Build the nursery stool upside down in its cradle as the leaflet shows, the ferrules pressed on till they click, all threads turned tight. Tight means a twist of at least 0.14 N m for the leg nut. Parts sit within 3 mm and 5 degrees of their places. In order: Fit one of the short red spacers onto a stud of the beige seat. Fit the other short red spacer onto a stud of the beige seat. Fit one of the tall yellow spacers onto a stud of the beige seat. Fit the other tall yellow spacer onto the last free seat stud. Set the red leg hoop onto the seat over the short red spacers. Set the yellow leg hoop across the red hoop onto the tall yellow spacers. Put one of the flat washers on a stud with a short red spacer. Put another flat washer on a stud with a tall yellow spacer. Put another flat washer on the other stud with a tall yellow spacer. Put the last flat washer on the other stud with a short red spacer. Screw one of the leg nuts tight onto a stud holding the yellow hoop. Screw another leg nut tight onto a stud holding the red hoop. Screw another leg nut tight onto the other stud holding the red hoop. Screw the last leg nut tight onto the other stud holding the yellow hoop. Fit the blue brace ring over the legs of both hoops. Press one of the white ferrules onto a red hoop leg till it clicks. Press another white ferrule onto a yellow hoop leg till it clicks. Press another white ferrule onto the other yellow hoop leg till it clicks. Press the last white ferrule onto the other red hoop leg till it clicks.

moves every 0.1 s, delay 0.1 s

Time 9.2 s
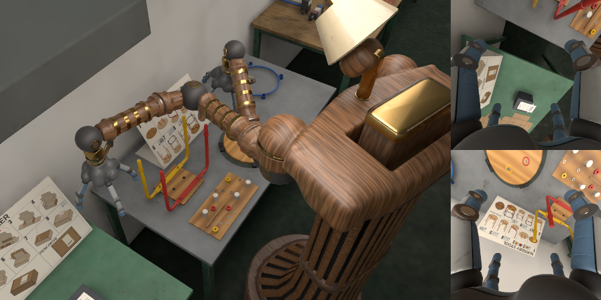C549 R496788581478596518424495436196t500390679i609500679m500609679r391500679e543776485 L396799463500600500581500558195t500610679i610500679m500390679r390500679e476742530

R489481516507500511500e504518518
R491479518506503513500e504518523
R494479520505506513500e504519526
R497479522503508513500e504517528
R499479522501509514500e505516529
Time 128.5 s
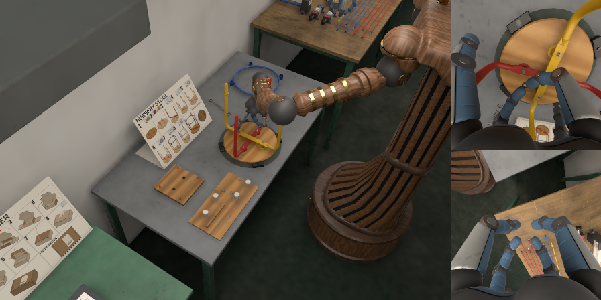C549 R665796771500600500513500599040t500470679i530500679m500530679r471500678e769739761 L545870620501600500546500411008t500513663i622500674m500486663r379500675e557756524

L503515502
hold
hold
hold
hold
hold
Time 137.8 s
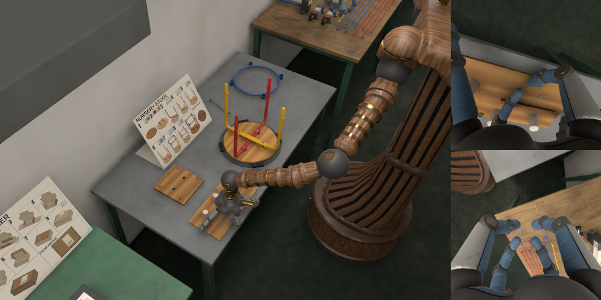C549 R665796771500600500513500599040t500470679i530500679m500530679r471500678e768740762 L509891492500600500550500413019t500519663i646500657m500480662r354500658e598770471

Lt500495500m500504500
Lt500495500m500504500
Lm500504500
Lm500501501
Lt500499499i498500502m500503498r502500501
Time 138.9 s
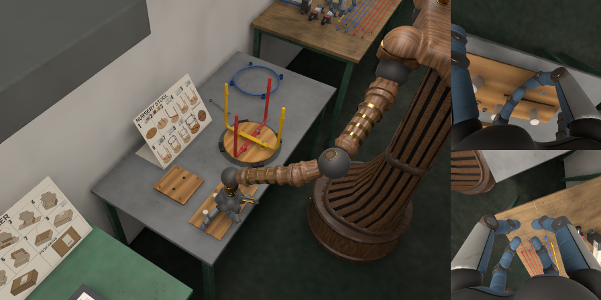C549 R665795771500600500513500599040t500470679i530500679m500530679r471500678e768740762 L509885494500600500550500413008t500513663i637500665m500486663r364500665e598765469

L511458527500504500500i492500505r508500505
L512457531500504499500i492500505r506500504
L512457532501505499500i492500504r506500504
L513457532501505499500r505500503e497473497
L513457532500505499500e495471499
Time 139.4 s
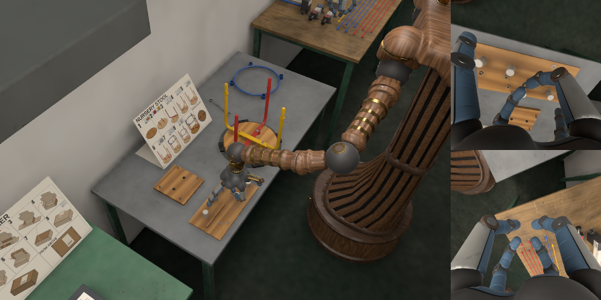C549 R665796771500600500513500599040t500470679i530500679m500530679r471500678e768740762 L515863509500600500543500410008t500513663i624500673m500486663r375500672e600752464

L513457533500505499500e494474501
L513458533501505499500e494476502
L513458533501505499500
L512458532501505499500
L512458533501505499500
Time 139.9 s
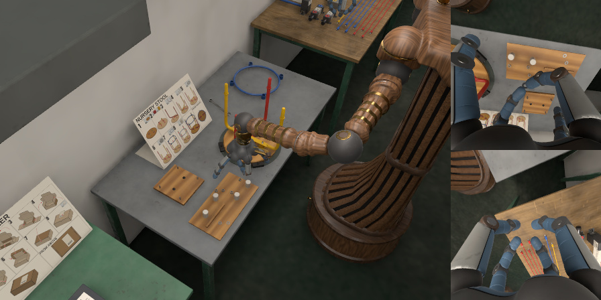C549 R665795771500600500513500599040t500470679i530500679m500530679r471500678e768740762 L522840526500600500534500406008t500513663i621500674m500486663r378500674e599737464

L512458533500504500500e490476508
L511459535500504500500e487476511
L510460537501504499500e485480513
L509462539501504499500e482479517
L508464540500504499500
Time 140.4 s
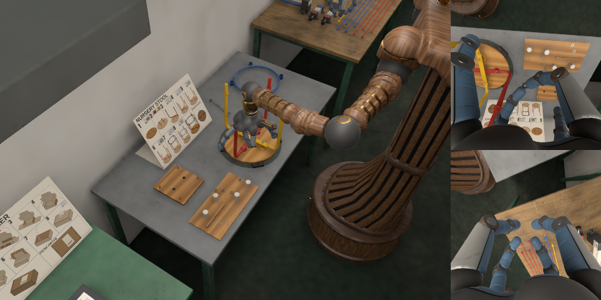C549 R665795771500600500513500599040t500470679i530500679m500530679r471500678e768739762 L527817545499600500527500404008t500513663i621500674m500486663r378500674e594724468

L505466542
L504470544501502499500
L501476546e473490529
L499484548e470491535
L497500549500502500500e469501536
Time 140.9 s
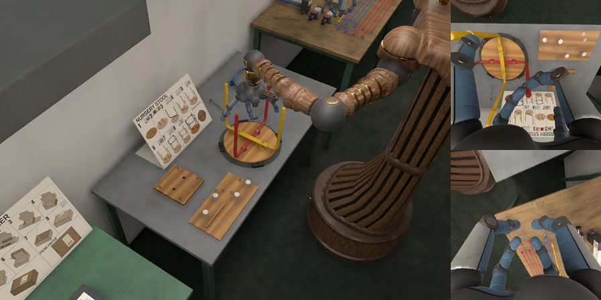C549 R665796771500600500513500599040t500470679i530500679m500530679r471500678e768740762 L530800570500600500522500402008t500513663i621500674m500486663r378500674e582715480

L495516547500503500500e469512537
L495529541501504500500e473520533
L495538534501504501500e477525530
L496544527501504501500e481527527
L496546523501505501500
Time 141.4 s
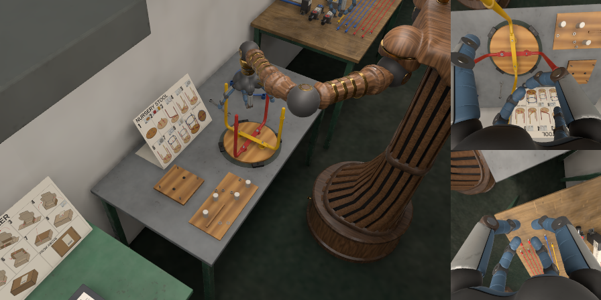C549 R665796771500600500513500599040t500470679i530500679m500530679r471500678e768740762 L527811594501600500517499401008t500513663i621500674m500486663r378500674e566721499

L495548520501505501500
Re497500501 L496549519501504501500e488532523
L496550517500505501500e490529523
L496549517500505501500e491530525
L497550517501504501500e493534525
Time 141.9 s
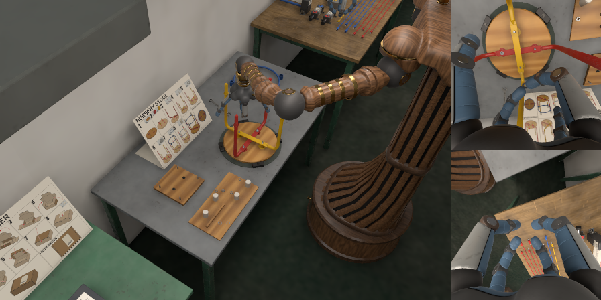C549 R665796771500600500513500599040t500470679i530500679m500530679r471500678e769740761 L524838607501600500508500400008t500513663i621500674m500486663r378500674e559738513

L496549516501504501500e495532524
L497547513501504501500e497531522
L498544510e499529519
L499537505500501501500e500524516
L499529501500501501500e501519511
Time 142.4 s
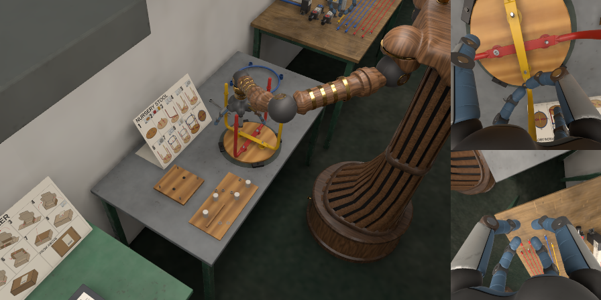C549 R665796771500600500513500599040t500470679i530500679m500530679r471500678e769740761 L522865616501600500501500400008t500513663i621500674m500486663r378500674e557755525

L500516499
hold
hold
L500499499
hold
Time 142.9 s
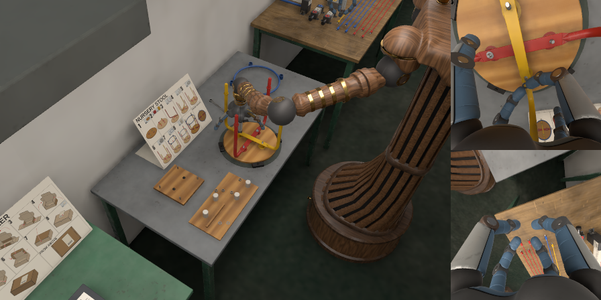C549 R665796771500600500513500599040t500470679i530500679m500530679r471500678e769740761 L522873616501600500500500400008t500513663i621500674m500486663r378500674e557759527

hold
hold
L501500498
hold
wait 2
L500506499
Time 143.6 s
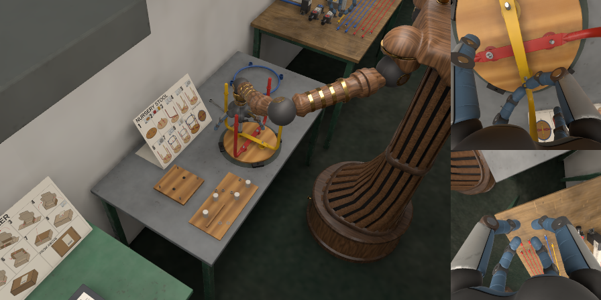C549 R665796771500600500513500599040t500470679i530500679m500530679r471500678e769740761 L522873616501600500500500400008t500513663i621500674m500486663r378500674e557759527

L500513499
L501513499
L501509499
L501507499
L501507499
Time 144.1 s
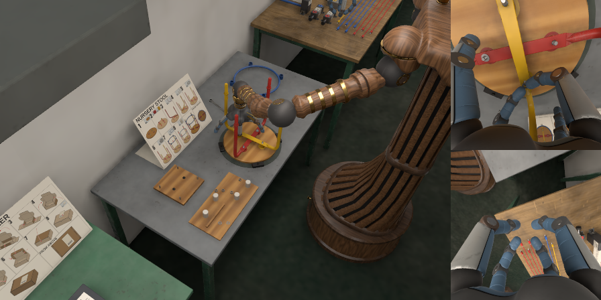C549 R665796771500600500513500599040t500470679i530500679m500530679r471500678e769740761 L522878616501600500500500400008t500513663i621500674m500486663r378500674e558763528

L500504499
L500501499500500501500
hold
hold
Lt500497498m500504497
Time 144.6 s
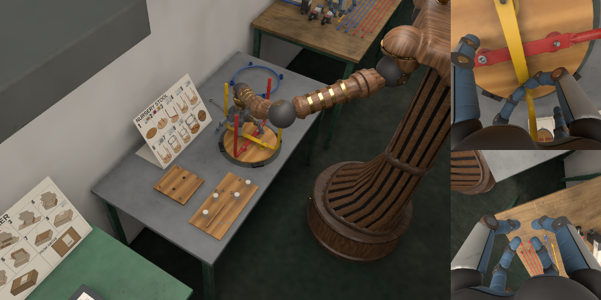C549 R665796771500600500513500599040t500470679i530500679m500530679r471500678e769740761 L522881616500600500500500400008t500513663i621500674m500486663r378500674e558764528

Lt500499499m500502499
Lt500501500m500499500
Lt500502500m500498500
Lt500503500m500497500
Lt500506500i508500496m500495500r492500496
Lt500506500i514500492m500495500r485500491
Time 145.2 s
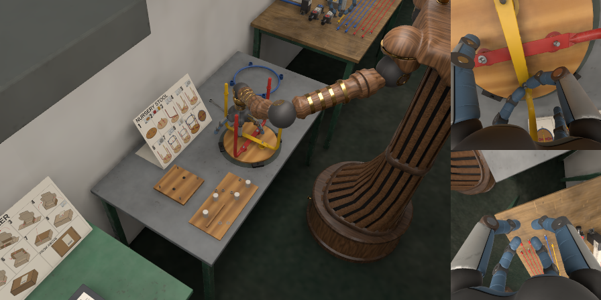C549 R665796771500600500513500599040t500470679i530500679m500530679r471500678e769740761 L522881616500600500500500400012t500515663i621500674m500484663r378500674e558764528

Li516500490r484500489
Li514500490r486500490
Li511500491r490500492
L500497499i508500494r494500495
L500487499r498500498e498492500
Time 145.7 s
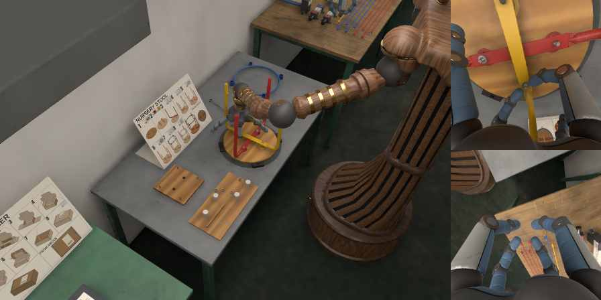C549 R665796771500600500513500599040t500470679i530500679m500530679r471500678e769740761 L522881616500600500500500400022t500521663i641500662m500479663r357500660e558764528

L501475499r495500496e497485497
L504465498e497479493
L507459495r497500497e498475488
L512455492e500473483
L517454489500501499500i500500499e502475481
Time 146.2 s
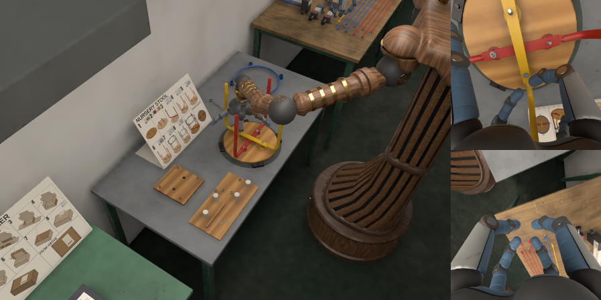C549 R665796771500600500513500599040t500470679i530500679m500530679r471500678e769740761 L523866615499600500500500400022t500521663i646500658m500479663r354500658e557755524

L521454486e503473481
L524455485i502500498e505473479
L525455484500501499500e507473478
Re498500501 L526456484e508473480
Re498500501 L526456484e508473481
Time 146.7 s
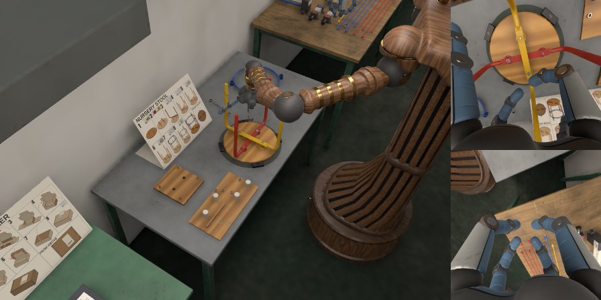C549 R665796771500600500513500599040t500470679i530500679m500530679r471500678e769739761 L535840608499600501499501400022t500521663i643500660m500479663r354500657e560739510

L526456484e510473481
L525457482500501499500e512473481
L525458480499502499500e514475478
L523459475499502499500e517474477
L520462469500502498500e523474471
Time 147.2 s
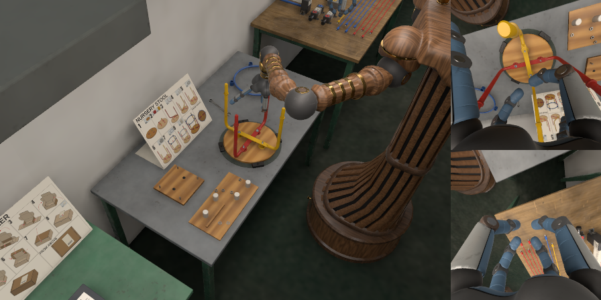C549 R665796771500600500513500599040t500470679i530500679m500530679r471500678e769740761 L549816599499600500497500400022t500521663i644500659m500479663r354500657e567723498

L516468461500503498500
L511475455500504499500
L505485450500505499500
L499494447500505499500e538498464
L494502447500504499500e536502469
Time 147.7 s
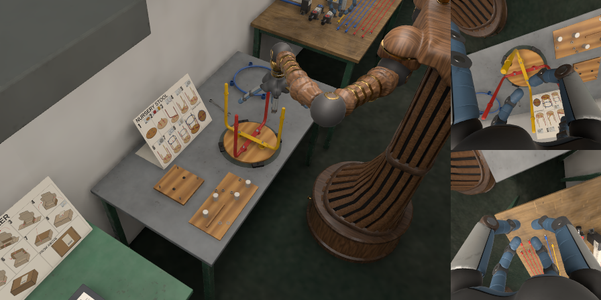C549 R666796771500600500513500599040t500470679i530500679m500530679r471500678e769740761 L556801577499600501490500400022t500521663i644500659m500479663r354500657e585713477

L490508449499504499500e532505473
L488512450499505499500e529509477
L486514451500505500500e528510480
L486516451500505501500e527511482
R501499499 L486518452499506501500e523511485
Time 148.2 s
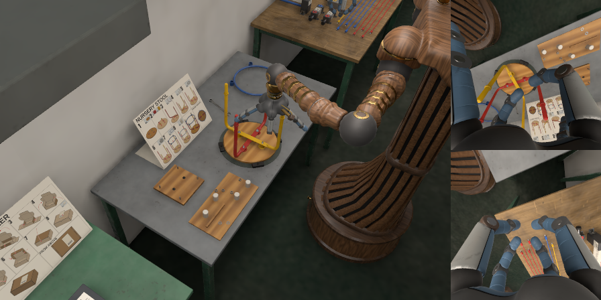C549 R665796771500600500513500599040t500470679i530500679m500530679r471500678e768740762 L550806549501600501481501402022t500521663i644500659m500479663r354500657e605716461

L484520454499506500500e518513488
L482522456499507500500e515514490
L482525458499508501500e511515493
L481527460499508501500e507516495
L479529463499509501500e501517498
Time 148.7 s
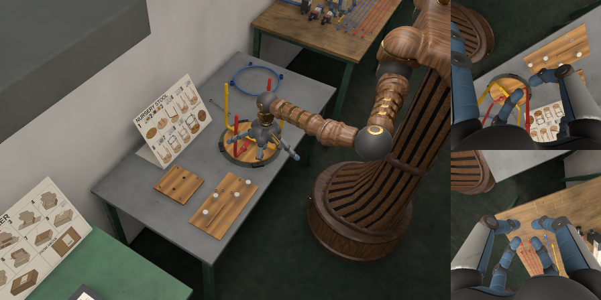C549 R665796771500600500513500599040t500470679i530500679m500530679r471500678e768740762 L541818523501600501467501405022t500521663i644500659m500479663r354500657e616724454

L478532466499510501500e496519501
L477535469499510501500e493522502
L477537473500511501500e491523504
L476537475499512501500e487523507
L476539477499512502500e484524509
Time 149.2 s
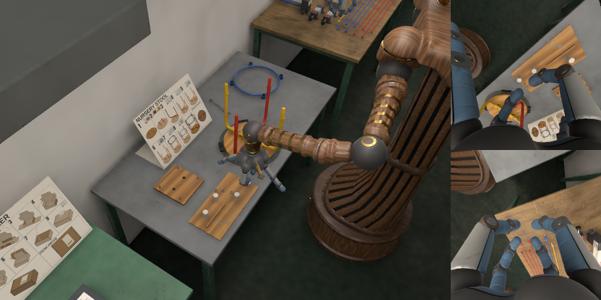C549 R665795771500600500513500599040t500470679i530500679m500530679r471500678e768740762 L528837505501600501449502414022t500521663i644500659m500479663r354500657e614736455

L475539478499511502500
L475540478499511501500
L476539478499512501500
L477541479500512502500e483526515
L479542482500510502500e483526517
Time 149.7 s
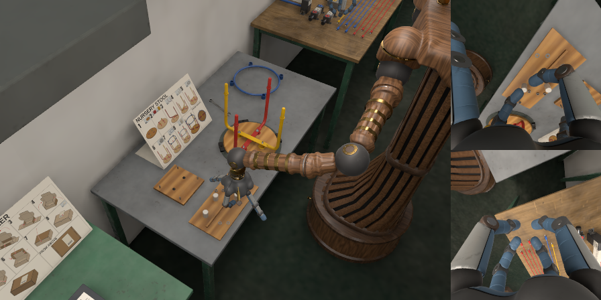C549 R665795771500600500513500599040t500470679i530500679m500530679r471500678e768740762 L515859491502600501431502428022t500521663i644500659m500479663r354500657e606751460

L483542486499507502500e483527518
L490537492498504502500
L496528498499502502500
L499514501
L500503501499500501500
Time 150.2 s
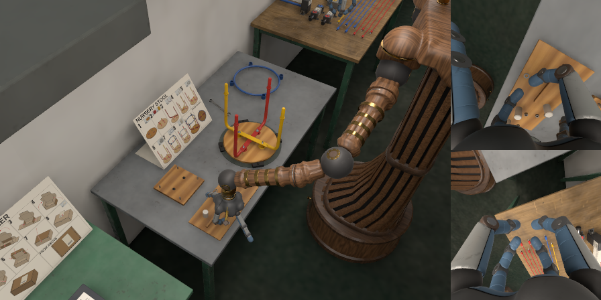C549 R665795771500600500513500599040t500470679i530500679m500530679r471500678e768740762 L507881484501600501422502437022t500521663i644500659m500479663r354500657e599764468

hold
hold
hold
hold
L501499501
L501498501
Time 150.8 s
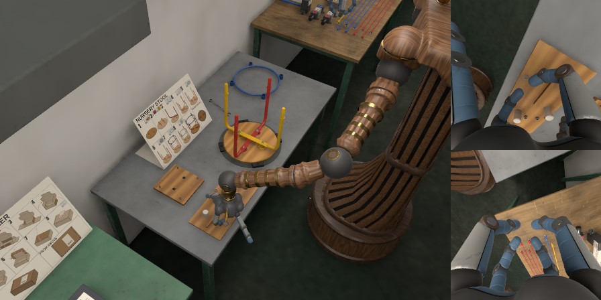C549 R665795771500600500513500599040t500470679i530500679m500530679r471500678e768740762 L507882484501600500422500437022t500521663i644500659m500479663r354500657e599765469

L501498501
hold
hold
L501506501
L501513500
L501517500
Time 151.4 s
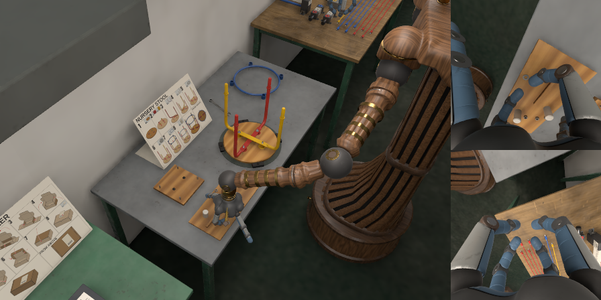C549 R665795771500600500513500599040t500470679i530500679m500530679r471500678e768740762 L507883485500600500422500437022t500521663i644500659m500479663r354500657e599766469

L501515500
L501512500
L501508500
hold
L501500500
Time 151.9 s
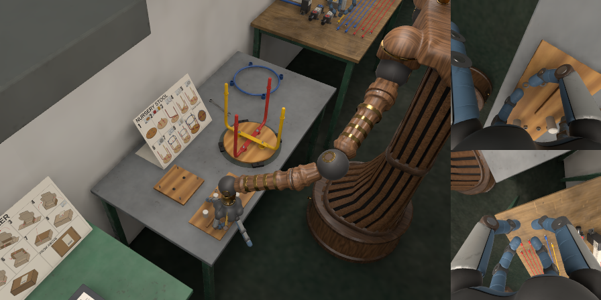C549 R665795771500600500513500599040t500470679i530500679m500530679r471500678e768740762 L507891485501600500422501437022t500521663i644500659m500479663r354500657e598771472

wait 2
Lt500496500i502500498m500505500
hold
Lt500496500
Lt500496501i502500498m500504501
Lt500496501m500504501
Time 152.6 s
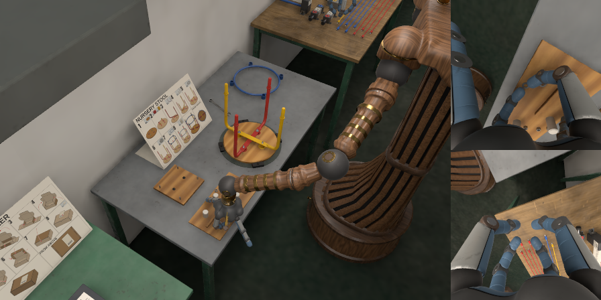C549 R665796771500600500513500599040t500470679i530500679m500530679r471500678e768740762 L507891485500600500422500437013t500517662i644500660m500484662r354500657e598771472

Lt500496501m500504501
Lt500499500m500501500
Lt500498498i502500498m500503497r502500502
Lt500497496i498500502m500506495r507500506
Lt500497497i494500504r508500506
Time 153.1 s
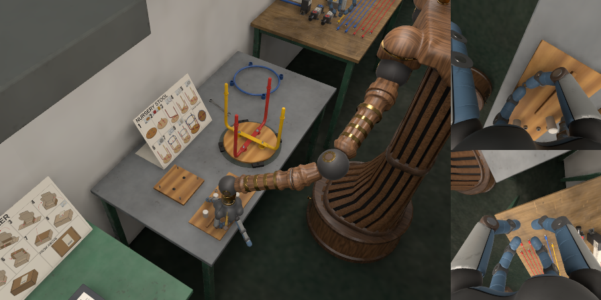C549 R665796771500600500513500599040t500470679i530500679m500530679r471500678e768740762 L507891485500600500422500437008t500514663i643500661m500486663r354500658e598771472

L501497500i493500505r508500506e497496500
L501491500t500496498i494500504r508500506e498492498
L501481503i499500501r508500506e500488495
L502470510m500506497r508500505e500484493
L502462517i503500498r508500505e501478492
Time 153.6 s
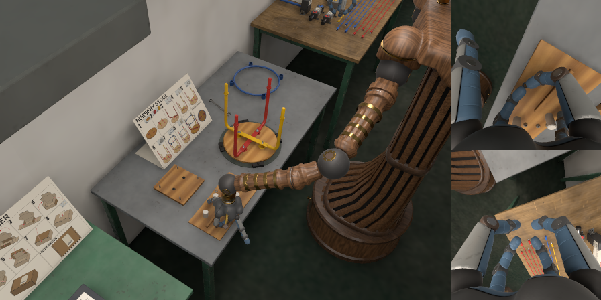C549 R665795771500600500513500599040t500470679i530500679m500530679r471500678e768740762 L507887485500600500422500437008t500514663i629500671m500486663r367500667e598768470

L502455522r508500505e500474492
L502452526m500506496r507500504e497473494
L502452528501501499500e496472496
L502453529e495473498
L502453529e494474500
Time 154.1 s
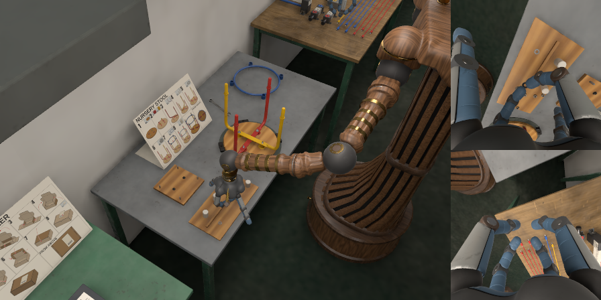C549 R665796771500600500513500599040t500470679i530500679m500530679r471500678e768740762 L507861499500600500422500437008t500514663i632500669m500486664r378500674e598750465

L502452529e492474502
L502452529500501500500e492476503
L503454530e492476504
L504455531501501499500e490475506
L506457533501501499500e489477508
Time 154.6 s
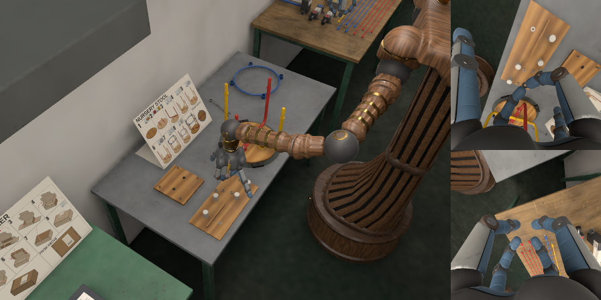C549 R665795771500600500513500599040t500470679i530500679m500530679r471500678e768740762 L508837514499600499421499438008t500514663i632500669m500486664r378500674e596738465

L508458536501501499500e490479508
L510461538501502499500e490479509
L512464539
L514468542500503499500
L516470543500503500500e486483514
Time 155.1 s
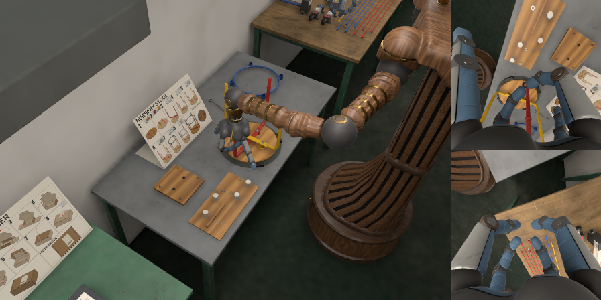C549 R665796771500600500513500599040t500470679i530500679m500530679r471500678e768740762 L513816534500600500420500440008t500514663i632500669m500486664r378500674e592725469

L519475545501503500500e485485515
L521479545501504499500e484487517
L522483546501504499500
L523487547501504499500
L524494547500504500500e479496523
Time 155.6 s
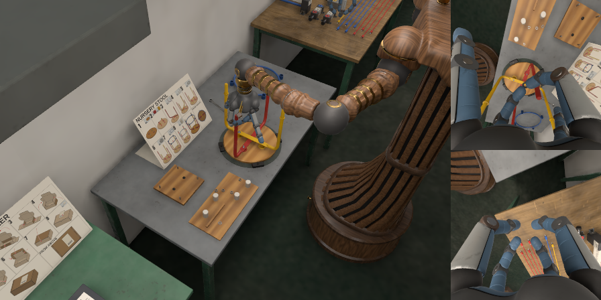C549 R665796771500600500513500599040t500470679i530500679m500530679r471500678e768740762 L523803559500600500416500445008t500514663i632500669m500486664r378500674e585717477

L526503547500504500500e478497525
L526512544501504499500e478505525
L525524538501504499500
L522534531501504500500
L519542524501503500500
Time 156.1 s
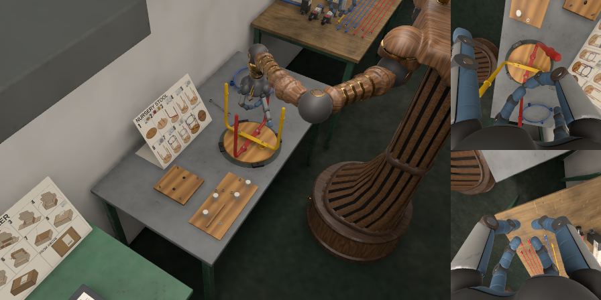C549 R665796771500600500513500599040t500470679i530500679m500530679r471500678e768740762 L536807584500600499412500452008t500514663i632500669m500486664r378500674e574718489

L516547516501502500500e487528515
L514550510501502500500e490527513
L513551507501502500500
L512552505500502500500
L511551504500502501500
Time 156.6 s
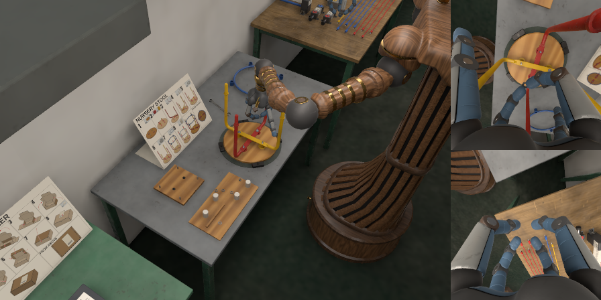C549 R665796771500600500513500599040t500470679i530500679m500530679r471500678e768740761 L545834594501600500410501456008t500514663i632500669m500486664r378500674e568734496

L511551504e497532509
L510550504501501501500e497530512
L509547504
L507541503500501500500
L505534501
